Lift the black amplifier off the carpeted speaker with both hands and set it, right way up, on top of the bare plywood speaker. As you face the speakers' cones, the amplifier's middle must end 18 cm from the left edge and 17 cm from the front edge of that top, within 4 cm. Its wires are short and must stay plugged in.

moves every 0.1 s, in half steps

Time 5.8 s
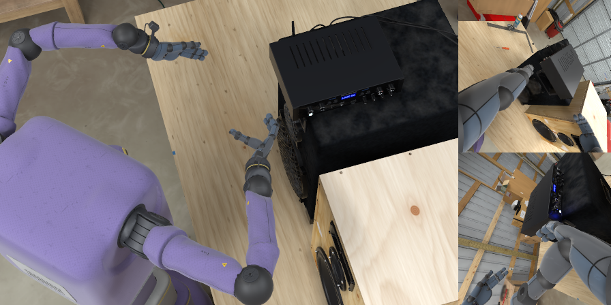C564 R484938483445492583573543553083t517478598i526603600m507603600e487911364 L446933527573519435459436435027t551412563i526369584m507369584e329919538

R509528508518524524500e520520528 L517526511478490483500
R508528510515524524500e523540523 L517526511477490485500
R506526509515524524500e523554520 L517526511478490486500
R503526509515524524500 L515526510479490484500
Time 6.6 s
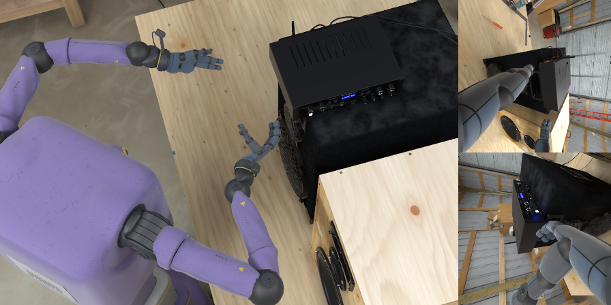C564 R489950489488461591570562536083t517478598i526603600m507603600e494943371 L456944533583480447451427451027t551412563i526369584m507369584e333936538

R492522519507524526500 L514526504479490484500
R492520523506522528500 L513524506479488484500
R492518526506522528500 L512522503479488484500e519502493
R492518526506524528500 L512522500478488483500e522486493
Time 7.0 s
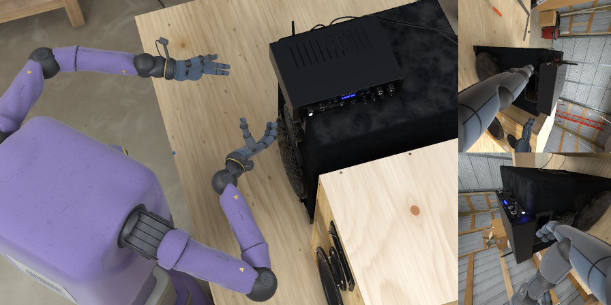C564 R489954494513457589561575527083t517478598i526603600m507603600e490966380 L459950535583462459446426459027t551412563i526369584m507369584e336941537

R492518526505524529500 L511518502479486484500e527492491
R492514526502524530500 L510518499479486484500e524508489
R493512529500524529500 L509518501480486482500e525520488
R494510532501524527500 L508516498479486484500e523530486
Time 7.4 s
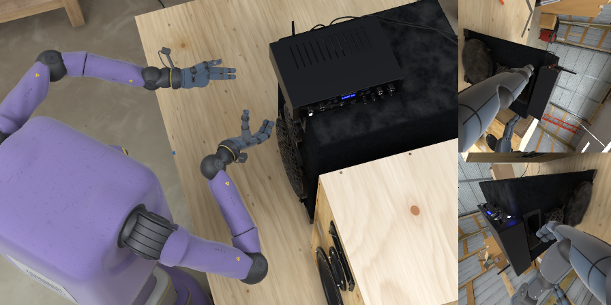C564 R490958500538462584547587518083t517478598i526603600m507603600e484981396 L462954536581447475441428464027t551412563i526369584m507369584e342941535

R494510532501524527500 L507516497479486484500e517536485
R496508528501526527500 L506512499479486484500
R497506527501528527500 L506512494479486484500
R500502526501528524500 L506512494478486486500
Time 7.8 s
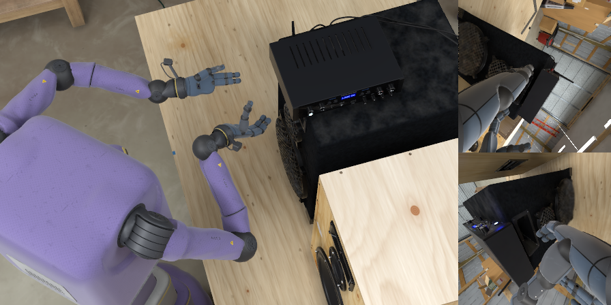C564 R491961506561471574531594511083t517478598i526603600m507603600e476988414 L465957536576435492436429469027t551412563i526369584m507369584e346949532

R502500525502530523500 L505508496478486486500
R505498522501530520500e459510578 L505506496478486486500
R504496519502530518500e459504574 L503506495480486487500
R505494515502530516500e468494563 L503504495482488488500
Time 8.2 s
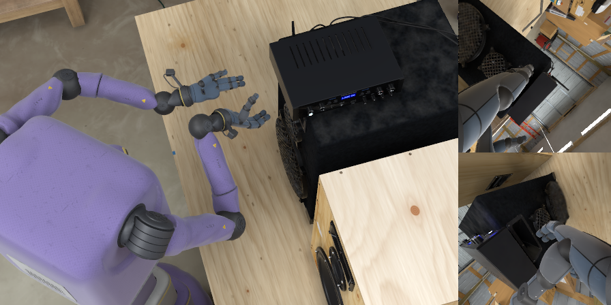C564 R493961511580481557518598507083t517478598i526603600m507603600e468990430 L466959537569428511432431473027t551412563i526369584m507369584e350955527

R505492510501528513500 L502502494483488489500
R504494505502522508500 L501500496487490491500
R503494502504514505500 L499500494490494493500
R500496500501508503500
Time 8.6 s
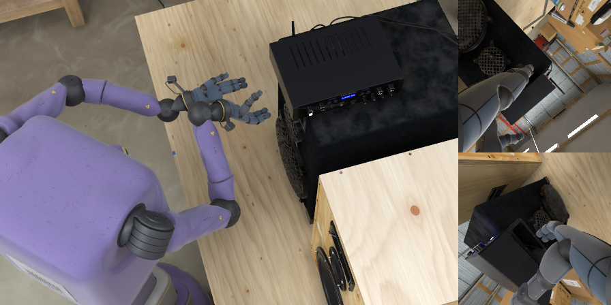C564 R495961512588486545513599507083t517478598i526603600m507603600e465987439 L467960536563426522430433476027t551412563i526369584m507369584e352959524

hold
R497496498500500500500
hold
hold
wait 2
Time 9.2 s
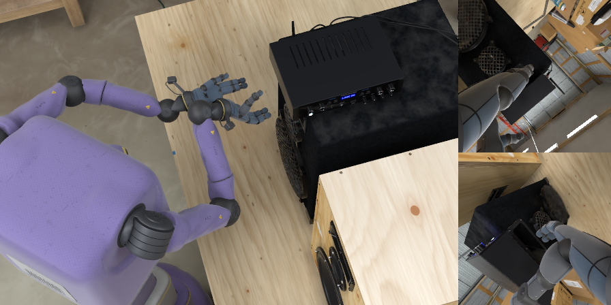C564 R495961512589486544512599506083t517478598i526603600m507603600e464987439 L467960536563426522430433476027t551412563i526369584m507369584e352959524

R497496498 L495494497
hold
L494494498
R497496498
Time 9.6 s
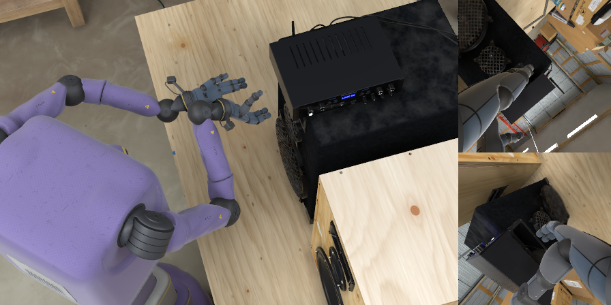C564 R495961512588486544512599506083t517478598i526603600m507603600e464987439 L466959536563426522430433476027t551412563i526369584m507369584e352959524

hold
R503496499
R522496510499500502500
R542496520
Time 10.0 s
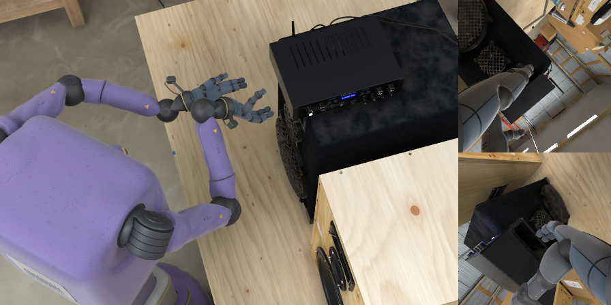C564 R498961514589487544512599506083t517478598i526603600m507603600e465986440 L466959536563426522430433476027t551412563i526369584m507369584e352959524

R553496525499500504500
R553496525499500504500
R551496524498500503500
R548496522498500503500t500503502i500495503m500495503
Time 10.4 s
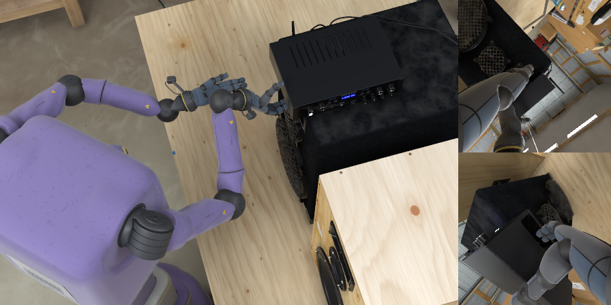C564 R510960520589490544509600504083t517478598i526603600m507603600e468981442 L466959536563426522430433476027t551412563i526369584m507369584e352959524

R537496517t500505503
R524496511i500495503m500495503
R511496505
hold
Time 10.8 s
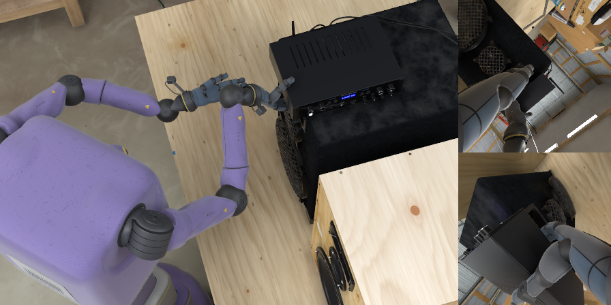C564 R515960522589491544508600504083t517482601i526597604m507597604e470978444 L466959536563426522430433476027t551412563i526369584m507369584e352959524

Rt500500499i500498500
Rt500502501i500497501m500499500
Rt500503501i500496501m500498500
Rt500504502i500495502m500498501
Rm500498501
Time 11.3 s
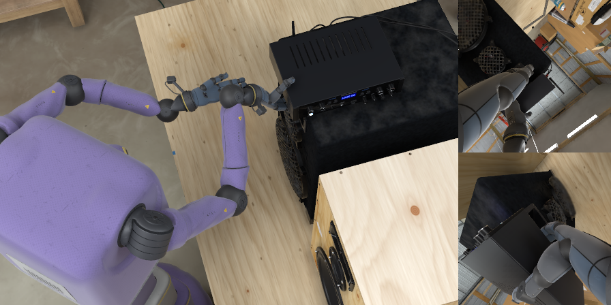C564 R516960522589491544508600504083t517485602i526594604m507594604e470978444 L466959536563426522430433476027t551412563i526369584m507369584e352959524

Rm500499501
Rt500503501i500496502m500499501
Rt500503501m500499501
Rt500503501i500496501m500498501
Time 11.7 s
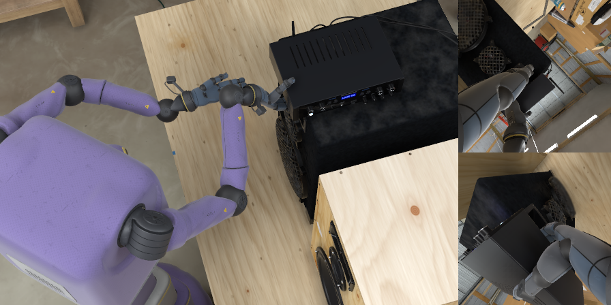C564 R515960522589491544508600504083t517488603i526592606m507592606e470978444 L466959536563426522430433476027t551412563i526369584m507369584e352959524

R498496499500500500500i500496501
Rt500504501i500494501m500497501
Rt500504501m500497501
Rt500503502i500495501
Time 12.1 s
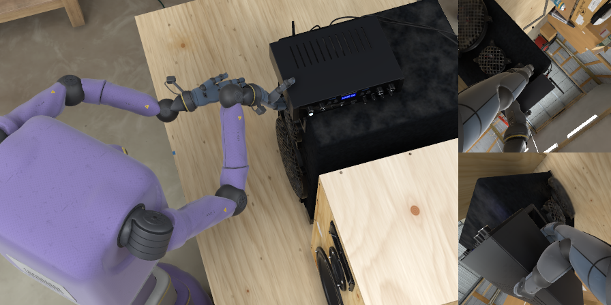C564 R515960522589491544508600504083t517491604i526589607m507589607e470978444 L466959536563426522430433476027t551412563i526369584m507369584e352959524

hold
Rt500503501m500499500
hold
hold
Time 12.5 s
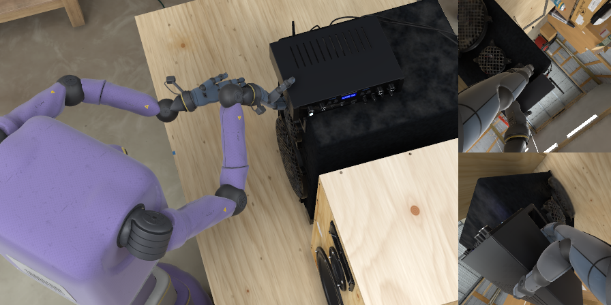C564 R515960522589491544508600504082t517490604i526587607m507587607e470978444 L466959536563426522430433476027t551412563i526369584m507369584e352959524

Rt500506502i500493500m500495500
R501496498t500510503i500492500m500495500
R501490498t500511503i500492500m500495500
R501486498t500513503i500492500
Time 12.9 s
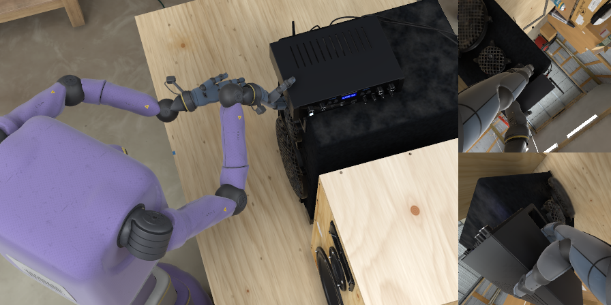C564 R515959522589492544508600504080t516491605i526587606m507587606e470978444 L466959536563426522430433476027t551412563i526369584m507369584e352959524

R501482498i500490501m500493501
Ri500487501m500491501
Rt500509502i500485501m500489501
hold
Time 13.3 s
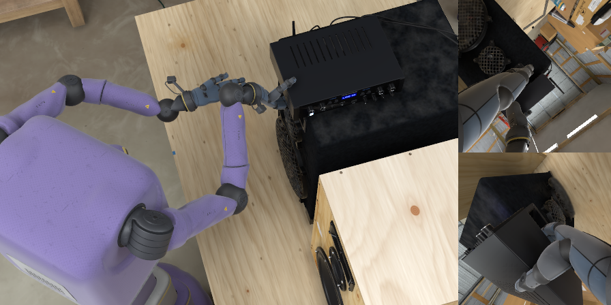C564 R515959522589492544507600504077t517495606i526588606m507588606e470978445 L466959536563426522430433476027t551412563i526369584m507369584e352959524

R498486499t500510502i500483501m500488501
hold
Rt500513502i500481500m500487500
hold
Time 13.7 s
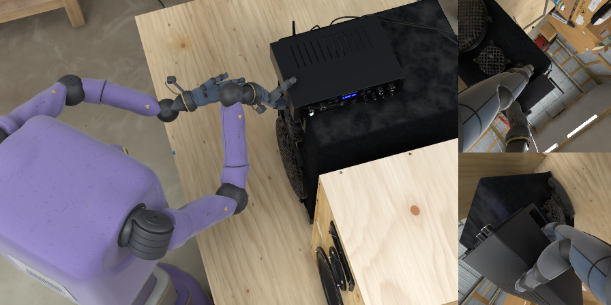C564 R515959522589492544507600504077t517496606i526588606m507588606e470977445 L466959536563426522430433476027t551412563i526369584m507369584e352959524

Rt500514502i500479500m500486501
hold
Rt500514502i500477500m500484501
hold
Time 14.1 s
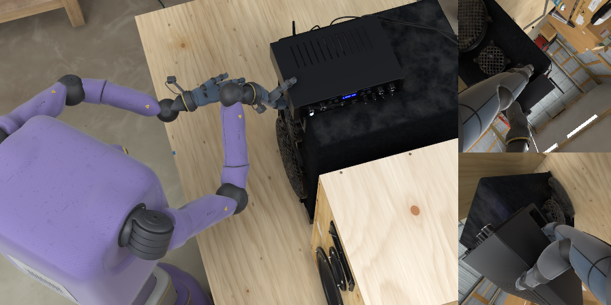C564 R515959522589492544507600504075t517498606i526589606m507589606e470977445 L466959536563426522430433476027t551412563i526369584m507369584e352959525

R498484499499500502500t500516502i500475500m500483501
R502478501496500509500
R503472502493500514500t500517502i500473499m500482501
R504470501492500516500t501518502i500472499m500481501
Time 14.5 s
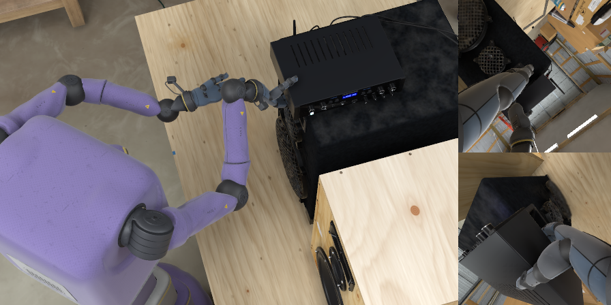C564 R516957523590499545501600501074t516499607i526589606m507589606e470975447 L466959536563426522430433476027t551412563i526369584m507369584e352959524

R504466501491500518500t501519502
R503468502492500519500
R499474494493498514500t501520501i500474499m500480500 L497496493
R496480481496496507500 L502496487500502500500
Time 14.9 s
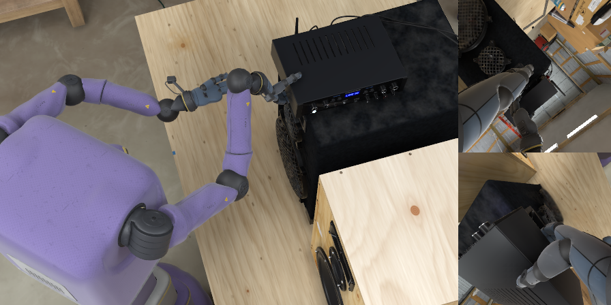C564 R517954523588512545489599495071t517501607i526588606m507588606e471969451 L466959536563426522430433476027t551412563i526369584m507369584e352959524

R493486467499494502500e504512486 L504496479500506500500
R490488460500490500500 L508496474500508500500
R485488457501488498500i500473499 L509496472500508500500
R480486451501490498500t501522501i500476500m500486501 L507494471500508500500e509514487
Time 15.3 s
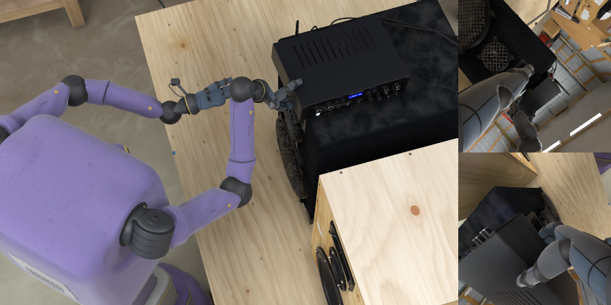C564 R517954517585513551488599494070t517502607i526587606m507587606e473973446 L470960532565426519429433479027t551412563i526369584m507369584e354959523

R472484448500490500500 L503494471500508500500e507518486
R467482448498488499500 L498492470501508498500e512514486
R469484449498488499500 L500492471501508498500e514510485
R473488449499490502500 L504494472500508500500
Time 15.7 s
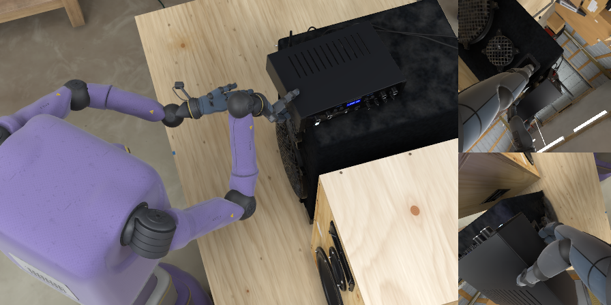C564 R515953508581512557490599493070t517503607i526588606m507588606e475977439 L472960527566426515428433484027t551412563i526369584m507369584e354962521

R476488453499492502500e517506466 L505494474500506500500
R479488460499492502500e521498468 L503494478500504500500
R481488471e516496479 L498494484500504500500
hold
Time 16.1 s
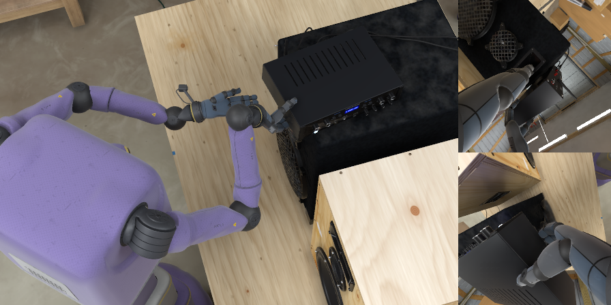C564 R513953501578512561490599493070t517503607i526588606m507588606e478978432 L475960523566426512427433487027t551412563i526369584m507369584e356962520

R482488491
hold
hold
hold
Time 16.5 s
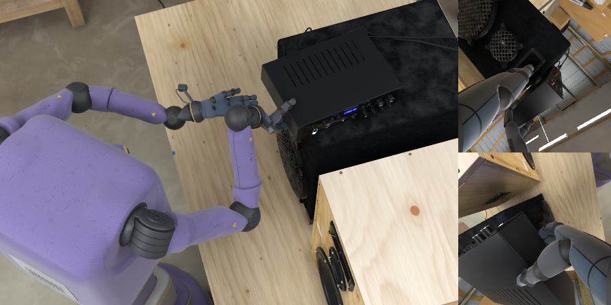C564 R512953501578513561490599492070t517503607i526588606m507588606e478978432 L474960523566426512427433487027t551412563i526369584m507369584e356962520

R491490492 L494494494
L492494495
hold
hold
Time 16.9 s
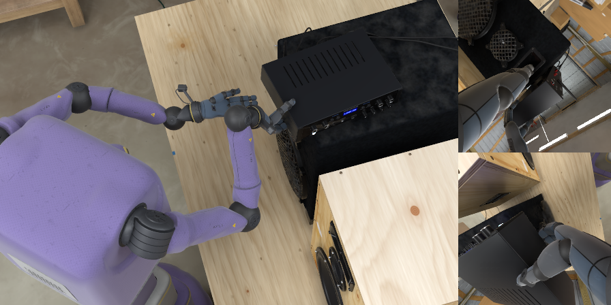C564 R512953500578513561490599492070t517503607i526588606m507588606e478978432 L474959522566426512427433487027t551412563i526369584m507369584e356962520

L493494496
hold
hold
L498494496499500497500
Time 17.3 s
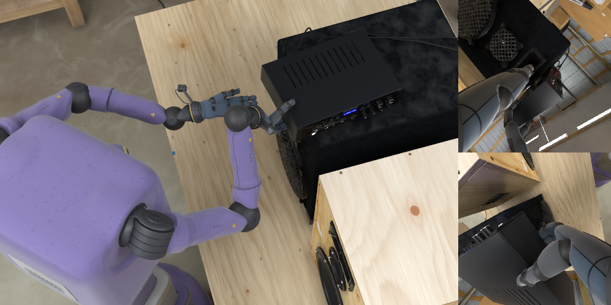C564 R512953500578513561490599492070t517503607i526588606m507588606e478978432 L474959522566426512427433487027t551412563i526369584m507369584e356962520

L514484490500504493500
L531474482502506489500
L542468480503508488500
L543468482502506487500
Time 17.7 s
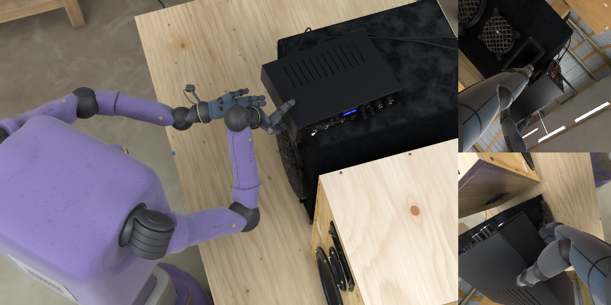C564 R512953500578513561490599492070t517503607i526588606m507588606e478978432 L481955520561422509422438489027t551412563i526369584m507369584e363961514

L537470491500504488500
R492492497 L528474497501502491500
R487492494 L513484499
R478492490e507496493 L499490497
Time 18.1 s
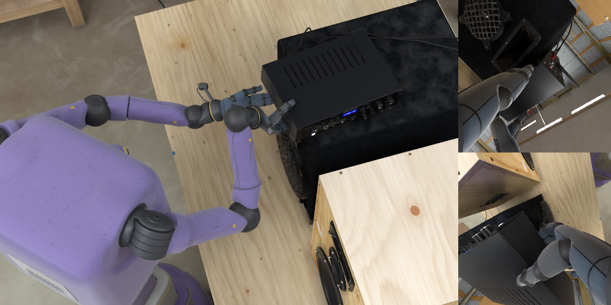C564 R512953500578513561490599493070t517503607i526588606m507588606e478978432 L488951519557418507418443490027t551412563i526369584m507369584e372957506

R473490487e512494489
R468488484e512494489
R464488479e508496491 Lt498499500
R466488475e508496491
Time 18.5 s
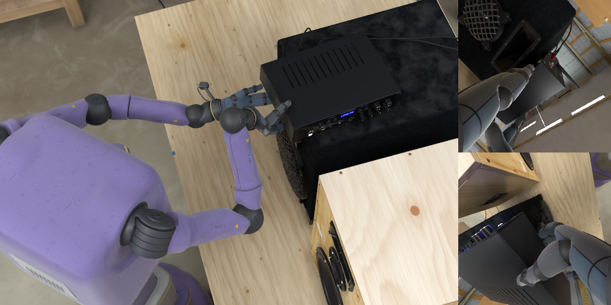C564 R508953499578512562490599493070t517503608i526588606m507588606e480978429 L489951520557418508419442490028t552413564i526369584m507369584e372957506

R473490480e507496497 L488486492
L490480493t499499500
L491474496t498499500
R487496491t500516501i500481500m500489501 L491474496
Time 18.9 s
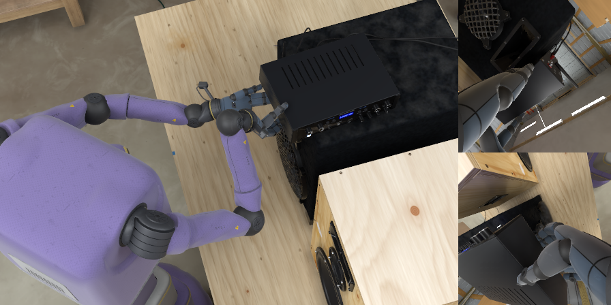C564 R507953498578512562490599493069t517503608i526588607m507588607e481977429 L488949519558419508419442490027t552412562i526369583m507369583e371957507

Rt500505501i500494501m500496501 L491480496t498500501
Rt500499500i500502500m500502500 Li500501501m500501501
Rt500498500i500503500m500503500 L493484496
Rt500496499i500504499m500504499 Lt499500501
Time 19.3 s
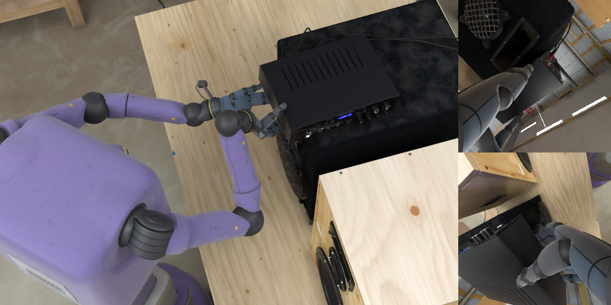C564 R506952497578512562490599493074t517502608i526592606m507592606e481977429 L488949519558419508420441490029t551412563i526367580m507367580e371956507

Rt500483494i500511494m500511494 Lt499500501i500503504m500503504
Rt498482493i500511493m500510494
Rt499485494i500510494m500506496 Li500505506m500505506
Rt500491496i500502498m500501499
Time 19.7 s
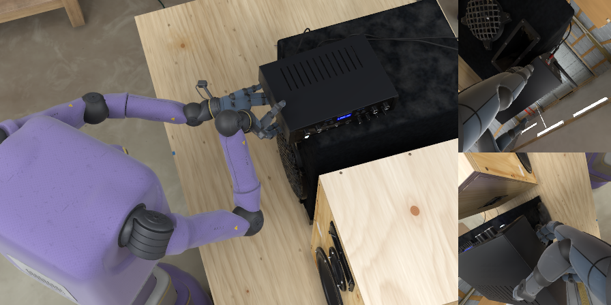C564 R506952497578513562490599492083t516485602i526603600m507603600e481977429 L488949519559420508420440490030t551412564i526366578m507366578e371956507

Ri500499501 Li500508510m500508510
R492498495i500498501m500498501 Li500509511m500509511
R476498482e523482477 Li500510511m500510511
R460498469t500499499e546458451 Li500510511m500510511
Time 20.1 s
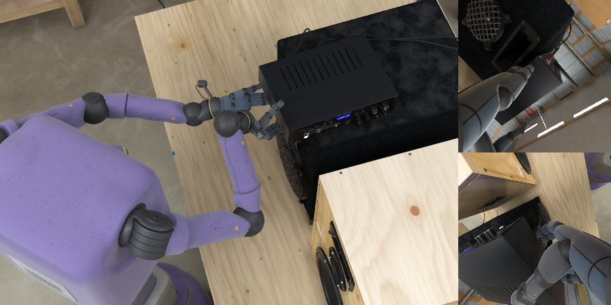C564 R504953496578513562489599492083t517480600i526602601m507602601e483976427 L488950520560420508421440490029t551412564i526367580m507367580e371956507

R453498462e551446447 L494476491i500510512m500510512
R455498463e542448458 Lt499499499
R470498476e523470477
Re507490493 Li500510511m500510511
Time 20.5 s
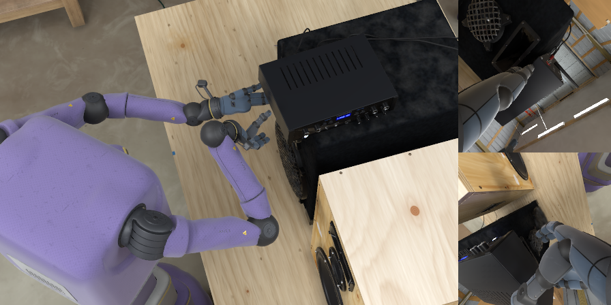C564 R496953489578513562490599492083t517480599i526602601m507602601e492966418 L488950520560420508421439490028t551412564i526368582m507368582e371956508

Li500509510m500509510
Li500509510m500509510
Li500509510m500509510
Lt499499499i500510511m500510511
hold
R495496497 Li500510511m500510511
Li500510511m500510511
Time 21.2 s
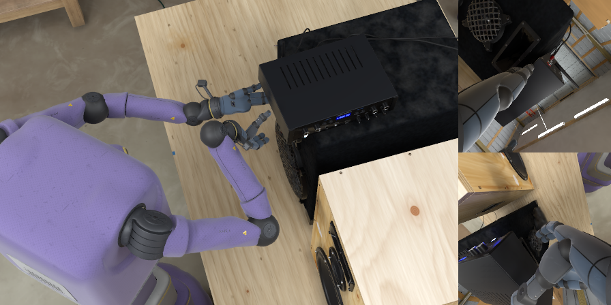C564 R496953489577513562490599492083t517480599i526602601m507602601e492966417 L488950520560420508421439490026t552412563i526370584m507370584e371956508

hold
hold
Li500509509m500509509
Lt499500500
Rt506505503i500501500m500501500
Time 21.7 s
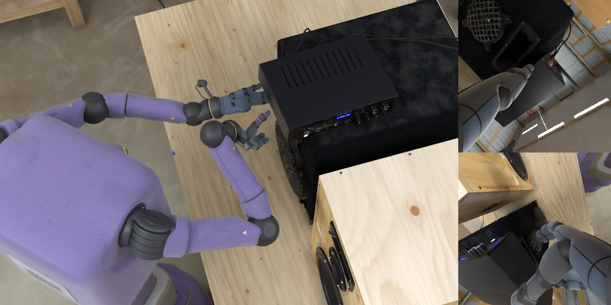C564 R496953489577513562490599492083t517480599i526602601m507602601e492966417 L488950520560420508421439490025t552412563i526371586m507371586e371956508

Rt534526504i500509497m500509497 Lt498500500
Rt551553494i500519492m500519492
Rt544575476i500522488m500522488 Li500508508m500508508
Rt510581462i500518487m500518487 Lt501500500
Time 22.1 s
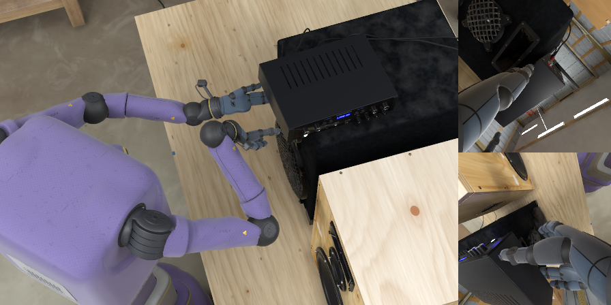C564 R496953489577513562490599492076t570527594i526619594m507619594e492966417 L488950520560420508421439490026t552412563i526371585m507371586e371956508

Rt485559469
Rt479531485i500505495m500505495 Lt500500501m500507508
Lt497499501i500507508
Rt493504499 Lt496499501m500507508
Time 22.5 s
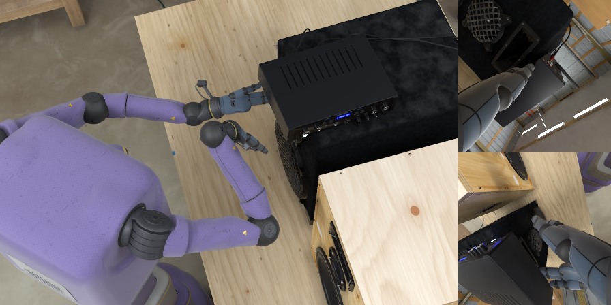C564 R496953489577513562490599492029t557585564i526630585m507630585e492966417 L488950520560420508421439490026t552412563i526370585m507370585e371956507

R496494499503502495500t494503499e506490499 L495472490i500507507m500507507
R499488504508504488500e509480497 L495464490t498499500i500509509m500509509
R502482508512506482500e508480498 L497456491501500491500t498499500
R502480511514506478500 L497452491i500508508m500508508
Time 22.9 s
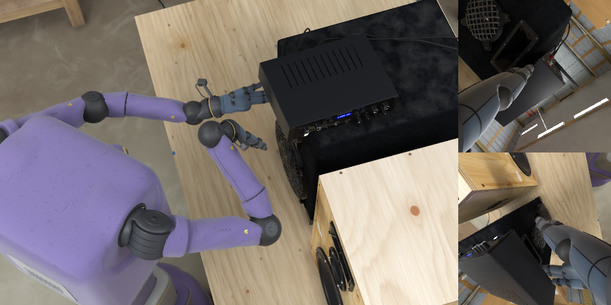C564 R496951491580504560497600497026t551588563i526630584m507630584e493963417 L488947520560421508421439490026t551412564i526370585m507370585e371955508

R503482514515508477500 L497450491501502491500
R503482514516508475500 L498450492501502491500t497499500
R503484514516508475500 L498448492
R506486513516508475500 L499450490501500491500t499500500i500509509m500509509
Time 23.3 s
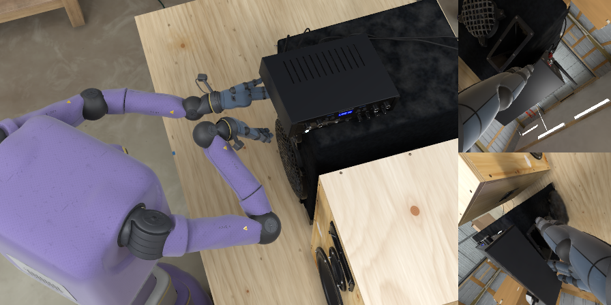C564 R498947494582483554515598509026t551588563i526630584m507630584e493963418 L489942520561421508422438490026t550412564i526370584m507370584e371953509

R509488515516508475500 L499448490t499500499
R513490516516506475500e491518506 L500448488500500493500i500509510m500509510
R520492518516504475500 L502448489t498499499i500509510m500509510
R525496516515504474500 L502448489500502493500t501500500
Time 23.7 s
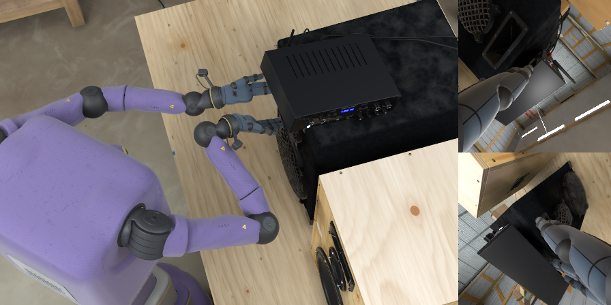C564 R501945498579461547533592520026t551588563i526630584m507630584e492965418 L490937521563423509423437489026t550412563i526370585m507370585e372950509

R532498516515502474500 L500450488500502493500t502500500m500508509
R538502518515502474500 L499462487t501500500i500508508
R538502518515502474500 L496470488501500491500
R536504519515502474500 Lm500507507
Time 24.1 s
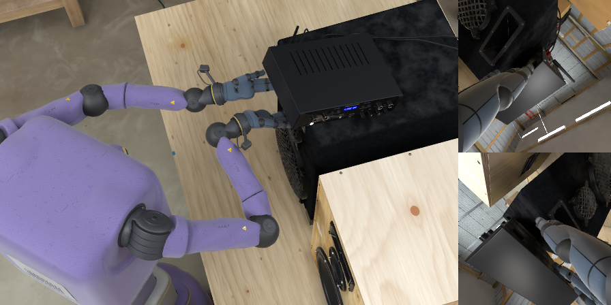C564 R509945502571441539551581529026t551588563i526630584m507630584e492966416 L492933521564423509424436490025t551412563i526371586m507371586e373948509

R531504518513502477500 L490476489i500507507
R523502513509502482500
R512500508505500489500 Lm500507507
R502498501 Li500507507
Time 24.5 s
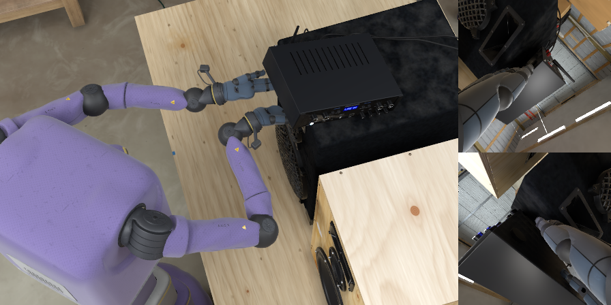C564 R515946506562429534562571534026t551588563i526630584m507630584e491967417 L492933521564423509424436490025t551412563i526371585m507371585e373948509

Lm500507507
Lm500507507
hold
R513498506
